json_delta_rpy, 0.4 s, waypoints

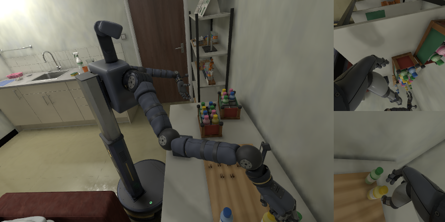R 73 -899 969, 0 1 -100, 4 -100 -1, 40, tips 15 19 124, 24 74 125, 7 74 125, -10 40 66, -22 40 60. L 575 -94 972, -28 -96 7, 9 5 99, 96, tips 15 12 123, 21 -106 124, 4 -106 125, -13 -107 122, -28 -104 102. Base. Camera -310 -907 1572, 51 67 -54, 73 -67 -13

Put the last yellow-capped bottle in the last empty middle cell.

{"right": {"position": {"x": -4.2, "y": -2.8, "z": -5.1}, "rotation": {"roll": -0.3, "pitch": 0.1, "yaw": -0.4}, "thumb": {"thumb_x": 0.2, "thumb_y": 0.8, "thumb_z": -0.1}, "index": {"index_x": 0.0, "index_y": -1.0, "index_z": 0.0}, "middle": {"middle_x": 0.0, "middle_y": -0.2, "middle_z": -0.1}, "ring": {"ring_x": 0.0, "ring_y": 0.0, "ring_z": 0.1}, "little": {"little_x": 0.2, "little_y": 0.0, "little_z": 0.1}}, "left": {"position": {"x": 0.3, "y": 0.1, "z": -0.2}}}
